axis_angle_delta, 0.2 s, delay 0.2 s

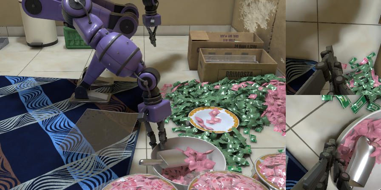R 342 -594 94, 18 -18 -97, 67 -69 26, 4. L 341 220 215, 9 2 -100, 96 25 9, 0. Camera 276 -1444 745, 0 88 -47, 100 0 0

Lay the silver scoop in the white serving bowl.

right position: -0.2 -0.1 0.0; rotation: -0.62 -0.09 -0.78 0.5; gripper: 2.8
left position: 0.0 0.0 0.0
